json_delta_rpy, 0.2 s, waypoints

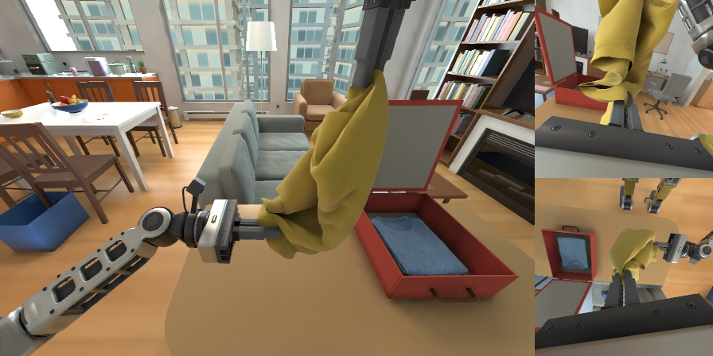R 393 -121 512, 0 0 -100, -33 94 0, 5. L 368 -12 265, -3 -100 0, -100 3 0, 3. Base. Head 0 34. Camera 129 0 542, 83 0 -56, 0 -100 0

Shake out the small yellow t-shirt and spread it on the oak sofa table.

{"right": {"position": {"x": -1.5, "y": -13.1, "z": -7.6}, "rotation": {"roll": -0.5, "pitch": 0.0, "yaw": -1.5}, "grip": 0.02}, "left": {"position": {"x": 0.7, "y": 19.4, "z": 18.4}, "rotation": {"roll": 7.8, "pitch": 0.0, "yaw": 0.5}, "grip": 0.00}, "base": {"forward": -0.2, "left": 0.0, "turn_left": 0.0}, "head": {"pan": 0.0, "tilt": 0.1}}
